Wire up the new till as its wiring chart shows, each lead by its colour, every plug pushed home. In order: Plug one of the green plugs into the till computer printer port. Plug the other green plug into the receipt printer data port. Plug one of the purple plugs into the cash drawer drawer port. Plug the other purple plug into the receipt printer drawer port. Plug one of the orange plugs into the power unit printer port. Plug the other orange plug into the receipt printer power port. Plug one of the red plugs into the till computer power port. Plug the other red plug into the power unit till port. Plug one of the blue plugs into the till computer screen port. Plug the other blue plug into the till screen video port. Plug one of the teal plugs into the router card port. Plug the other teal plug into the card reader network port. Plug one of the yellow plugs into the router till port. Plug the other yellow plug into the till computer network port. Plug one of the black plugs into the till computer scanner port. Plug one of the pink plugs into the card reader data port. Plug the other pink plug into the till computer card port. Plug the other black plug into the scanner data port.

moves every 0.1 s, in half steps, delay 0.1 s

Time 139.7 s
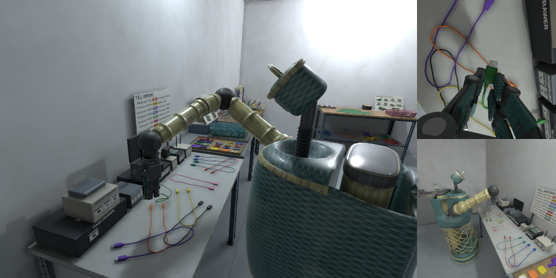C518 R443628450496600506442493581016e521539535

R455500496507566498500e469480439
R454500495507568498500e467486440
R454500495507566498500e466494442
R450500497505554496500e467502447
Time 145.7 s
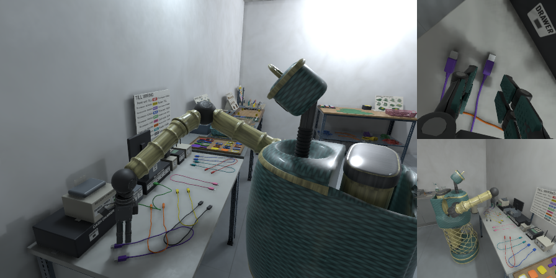C518 R423656421491600497466500594042e497553511

hold
R501512498500502500493
R501524496500504500489e494514498
R501532496500506500500
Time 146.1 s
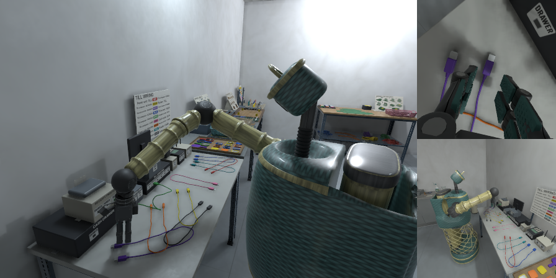C518 R423657421491600497467500594037e497554510

R501534498
R501530498
R501526498
R500514500
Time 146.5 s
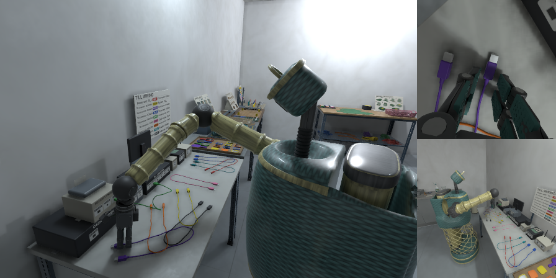C518 R423664420491600497469500595031e495557509

R500512500500500500469
hold
hold
hold
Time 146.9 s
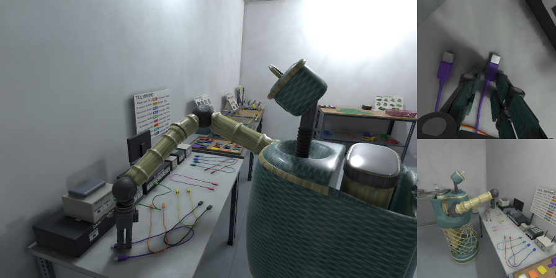C518 R424664420492600496469501595017e495558509

hold
hold
R499494504e504498508
R501474506e508488509
